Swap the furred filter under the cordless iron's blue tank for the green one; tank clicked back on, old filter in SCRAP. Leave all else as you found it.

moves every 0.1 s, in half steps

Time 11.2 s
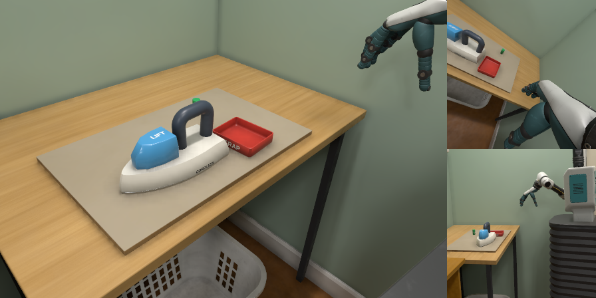C535 R573554396500600500441500581096t515488623i521606624m504606625r487607622l472604602e653547354

R496496498
B499500504
B498499514
B495498527
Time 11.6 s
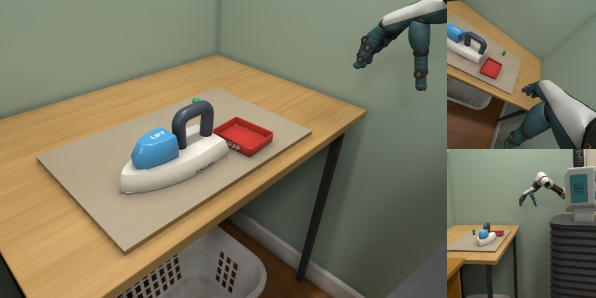C535 R571553395500600500440500580096t515488623i521606624m504606625r487607622l472604602e653545355

B493496540
R496498498 B491495552
B489494562
B488494569
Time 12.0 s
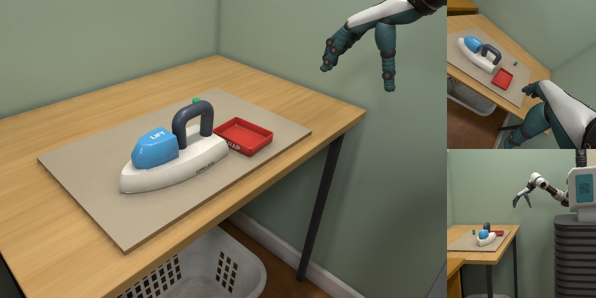C535 R556554392500600500428500570096t515488623i521606624m504606625r487607622l472604602e642547364

B488494572
B488494573
B488493572
B488493569
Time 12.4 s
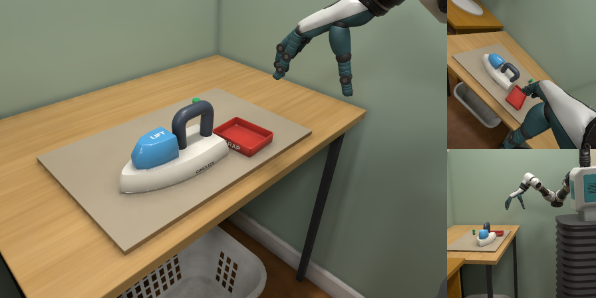C535 R532554382500600500413500550096t515488623i521606624m504606625r487607622l472604602e625547375

B489494563
B490496554
B493497543
B495497531
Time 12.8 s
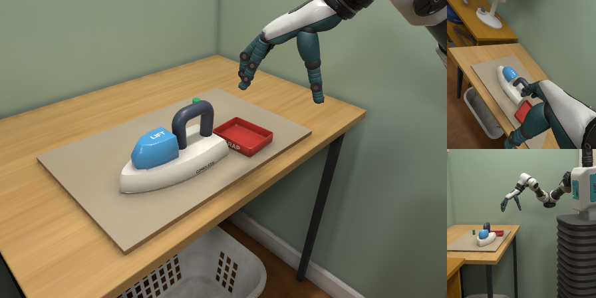C535 R520554374500600500407500537096t515488623i521606624m504606625r487607622l472604602e610547381

B497498517
hold
hold
hold
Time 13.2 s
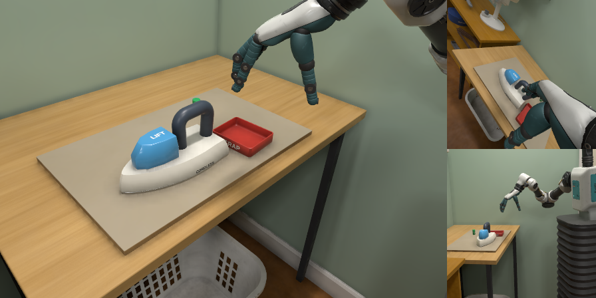C535 R518554372500600500406500534096t515488623i521606624m504606625r487607622l472604602e608547381

hold
R485498503501502502500
R474502504500504500500
R466506500497506500500
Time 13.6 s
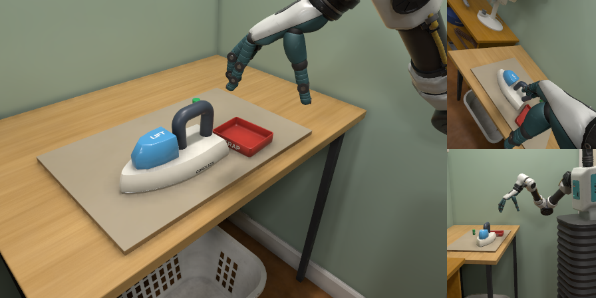C535 R515554373499600499407500536096t515488623i521606624m504606625r487607622l472604602e598558375

R463506500497506500500t500506501i500494501m500493500r500493500l500495503
R455508505498508501500t500512501i500488501m500488500r500488500l500491505
R443512509498510501500t500512501i500486501m500488500r500488500l500491504
R428516510498512501500t500509500i500493500m500494500r500494500
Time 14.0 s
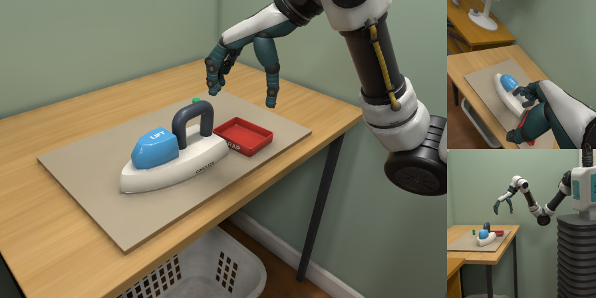C535 R504557375498600497409500542078t515500624i521592626m504594625r488594622l472595607e576571357

R415520512498514501500t500512501i500495501m500497500r500494500l501495502
R403524516497516502500t500502500i500499500m500498500r500498500
R402528518497518502500t500512500i500495500m500496500r500497500
R405532519498518504500t502530496i500485499m500491499r500498500
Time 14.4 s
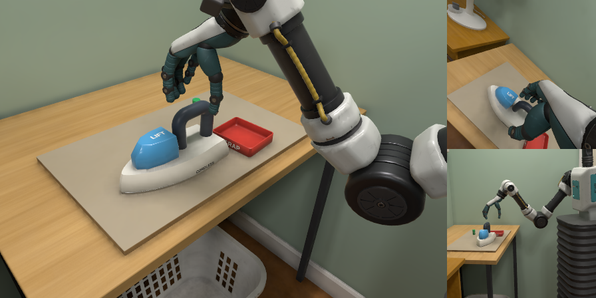C535 R484563378497600494415501553063t515511625i521587626m504591625r488591622l473591608e555571342

R410538518498518504500t500501500i500501500m500499500
R420544516498518504500t500488500i500505500m500500501
R442550512498514504500m500502501
R466544507500512503500
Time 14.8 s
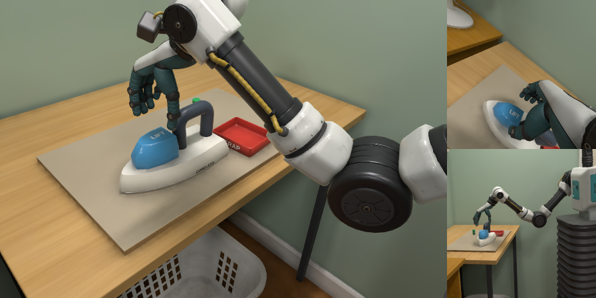C535 R469573381495600492421501561067t515507625i521589626m504589626r488589622l473591609e547568336

R487524502
R497504500
hold
hold
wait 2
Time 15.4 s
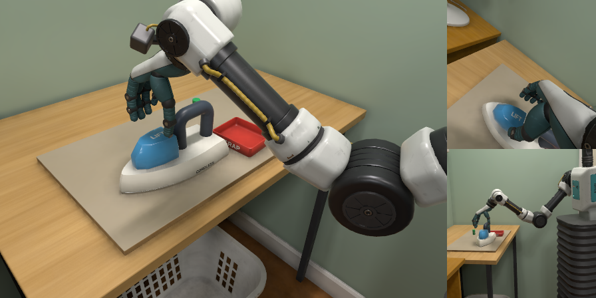C535 R467575382494600492422500563068t515505625i521589626m504589626r488589622l473591609e547568335

R502494496
R502492496
hold
hold
hold
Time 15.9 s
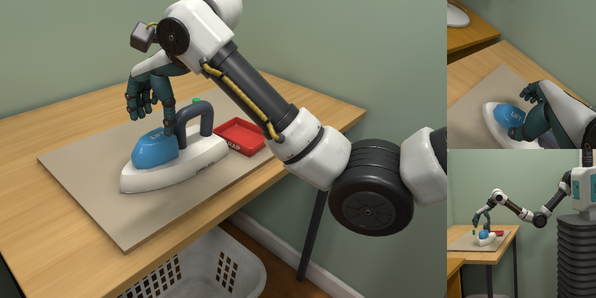C535 R468574382494600492422500563068t515505625i521589626m504589626r488589622l473591609e547568335

R503514498501502502500
R505530496501504502500
R505542496
R503542498500502500500
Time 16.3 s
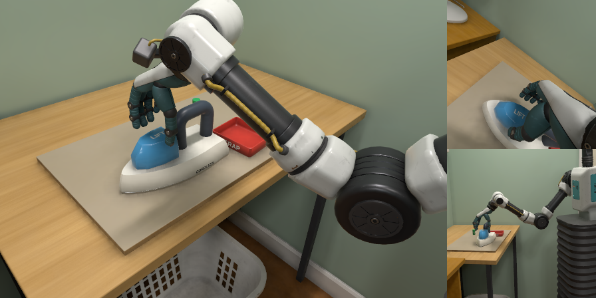C535 R468580382493600493423500564068t515505625i521589626m504589626r488589622l473591609e550571333

R502538496
R502528496
R500512497
hold
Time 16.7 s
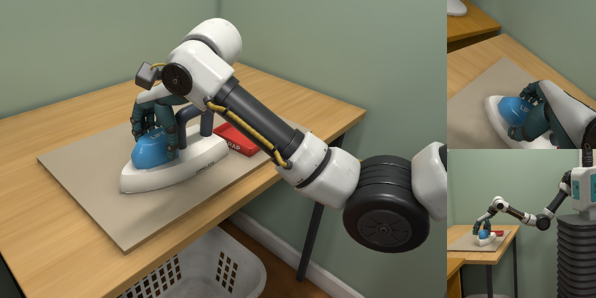C535 R468587382493600492424500565068t515505625i521589626m504589626r488589622l473591609e552573332

hold
Rt500506500i500496500m500494500r500494500l500494501
Rt500512500i500490500m500488500r500488500l500487501
Rt500512500i500490500m500488500r500488500
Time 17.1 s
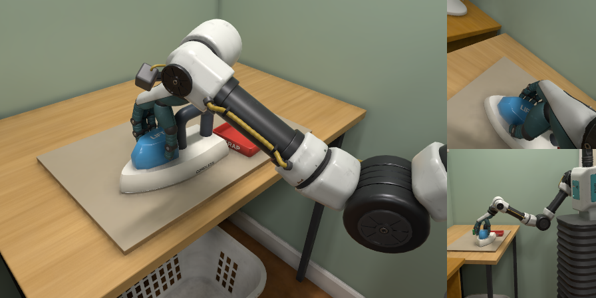C535 R468587382493600492424500565054t515512625i521582626m504581626r488581622l473581610e552573332

Rt500499500i500491500m500494500r500495500l500497499
Rm500499499r500500499l500499499
Rt500512499i500494499m500496499r500498500l500497500
Rt501527496i500488498m500492498r500497500
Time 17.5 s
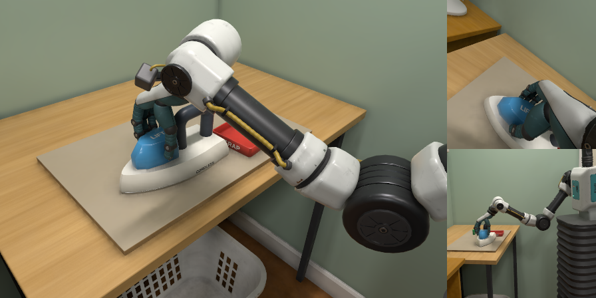C535 R468587382493600492424500565053t515511625i521578626m504579626r488579621l473578609e552573332

Rt502537491i499482496m500489497r500495500
Ri499481496m500488497r500495499
R502492499t503536490i499479495m501486496r500494499l500497500
R502488499
R502484499m501486497
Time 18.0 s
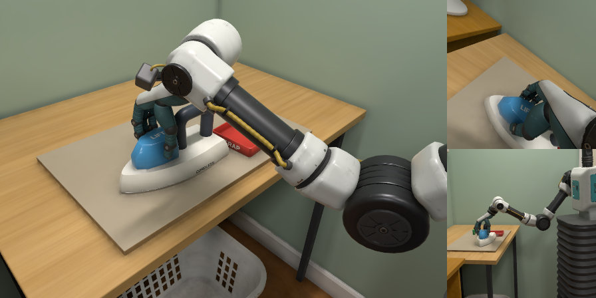C535 R468587382494600492424500564049t516514625i521578625m504579625r487579622l473574609e552573332

R502476499t502533492i500481496m500487497
R500466497t502529493i500484497m500488497r501495499
R502462496t500526495i500486498m500490498
R500460497t499523496i499488498m500491498r500497500
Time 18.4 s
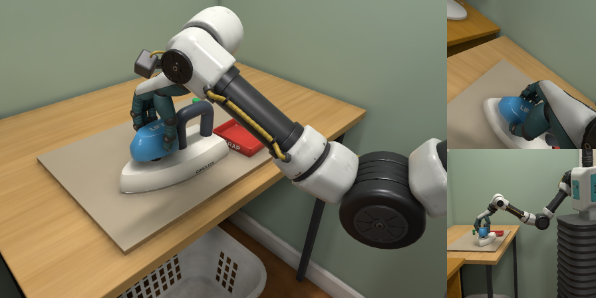C535 R468582382493599493424500565050t516513625i521578625m504578625r488578621l473573609e550571333

R500456497t499521496
R500470497t499520497m501492498
Rt499522496i500487498
Rt500531494i500483497m501489498r501496499
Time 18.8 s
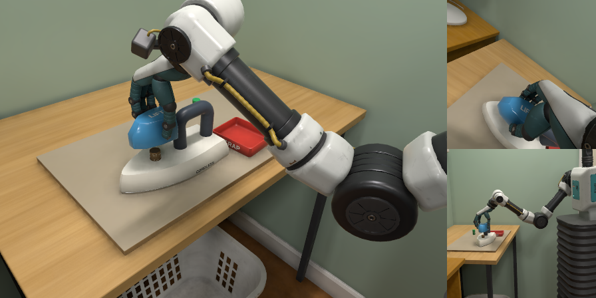C535 R468576382493600493424500565050t516512624i521577625m504578625r487578622l473573609e548570334

Rt501536491i500481496m500488497r501495499
Rt501537490i499480496
Ri499481496
R490496500t501535491
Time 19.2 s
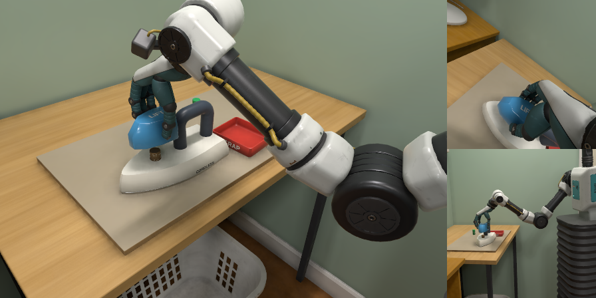C535 R468576382493600493424500565049t516513624i521577625m503578625r488577621l473573609e548570334

R472498505t500533492i500482496
R449502512t500530494i500484497m501490498r500496499
R432508515500498500500t499526495i500487498m501491498
R420514518t499523496i500488498r500497500
